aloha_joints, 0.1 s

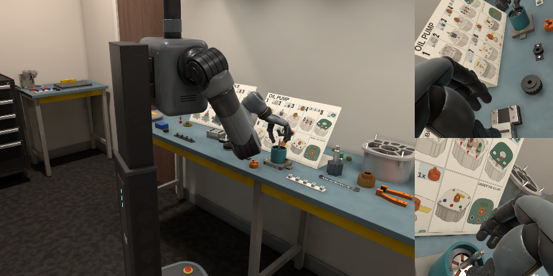R joints 24 12 -53 97 -18 -95 83, 541 -23 945, 12 -5 -99, 89 -44 13, 36, tips 17 21 124, 26 73 125, 6 73 125, -13 40 66. L joints -35 66 30 130 91 -64 -29, 394 391 1047, 0 -1 -100, -74 68 0, 35, tips 17 -21 124, 26 -72 125, 6 -72 125, -13 -41 67. Torso joints 767. Base. Camera -370 -1119 1443, 42 84 -34, 90 -44 1
[-0.615, 1.155, 0.521, 2.266, 1.593, -1.113, -0.510, 0.36, 0.017, -0.021, 0.124, 0.026, -0.072, 0.125, 0.006, -0.072, 0.125, -0.013, -0.041, 0.067, 0.416, 0.210, -0.933, 1.686, -0.315, -1.655, 1.446, 0.37, 0.017, 0.021, 0.124, 0.026, 0.073, 0.125, 0.006, 0.073, 0.125, -0.013, 0.040, 0.066, 0.767, 0.000, 0.000, 0.000]

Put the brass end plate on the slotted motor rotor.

[-0.650, 1.121, 0.583, 2.207, 1.543, -1.102, -0.428, 0.36, 0.017, -0.021, 0.124, 0.026, -0.072, 0.125, 0.006, -0.072, 0.125, -0.013, -0.041, 0.067, 0.434, 0.229, -0.896, 1.790, -0.279, -1.720, 1.355, 0.69, 0.017, 0.004, 0.124, 0.027, 0.089, 0.125, 0.006, 0.089, 0.125, -0.013, 0.040, 0.066, 0.767, 0.000, 0.000, 0.000]
